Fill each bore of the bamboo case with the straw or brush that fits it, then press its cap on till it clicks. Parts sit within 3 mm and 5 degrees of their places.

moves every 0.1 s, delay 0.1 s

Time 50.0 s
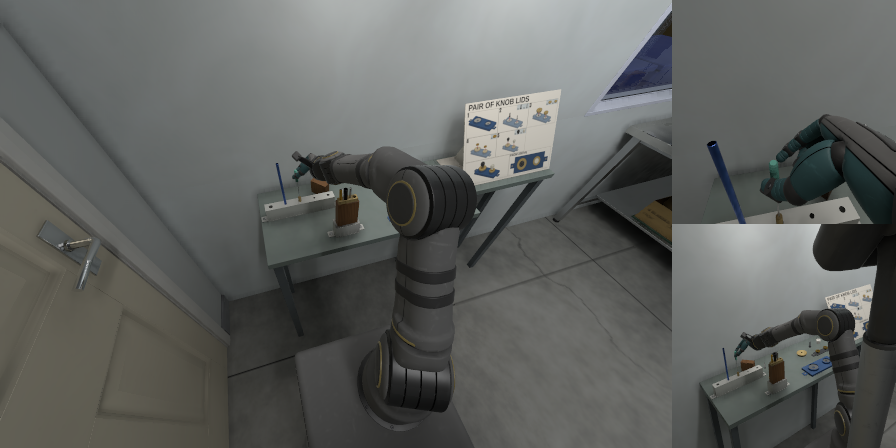C550 R471623404429569517523500597014t513521605i513558606m505536562e530558307

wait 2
Rt500506500i500493500
hold
Ri500492500
Rt500505500i501492500
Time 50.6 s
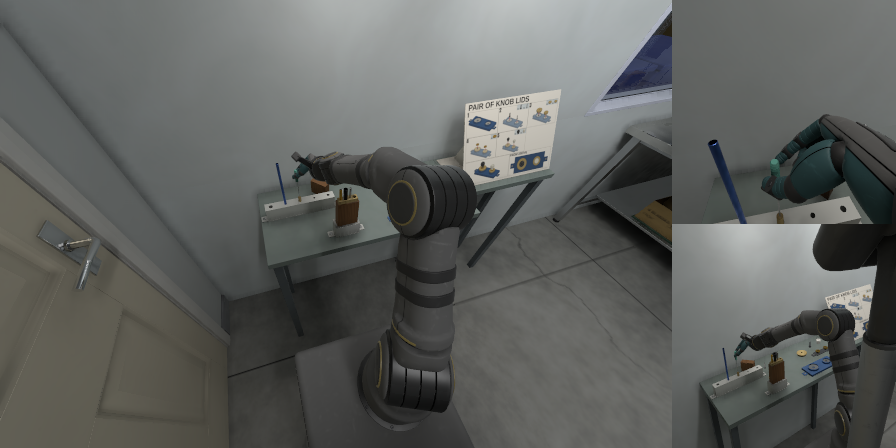C550 R471623404429569517523500597008t513525605i513553606m505537562e530558307

Rt500505500i501492500
Rt500505500i501492499
Rt500503499
Rt500508497i501492497m500500499
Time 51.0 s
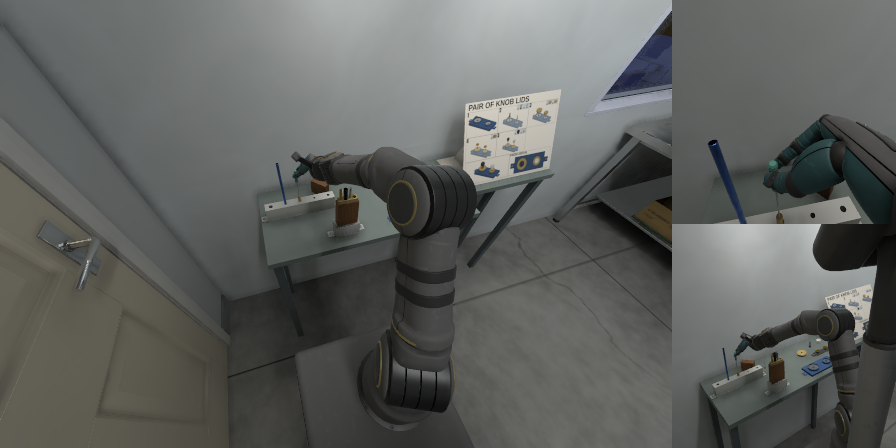C550 R471623404429569517523500597001t513528605i513547606m505537562e530558307

Rt501510496i502490496m500500497
hold
Rm500500497
Rm501500497
